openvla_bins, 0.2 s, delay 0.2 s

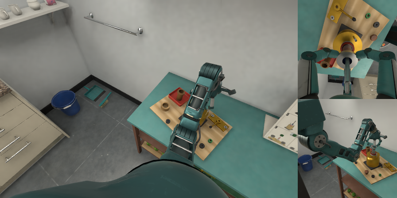R 280 16 677, -1 62 78, -81 46 -37, 46, tips 0 -32 141, 27 16 138, -27 16 138. Base. Camera 738, 0 -62 -78

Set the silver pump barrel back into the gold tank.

128 138 140 128 128 128 55 128 128 128 128 128 128 128 128 128 128 128 128
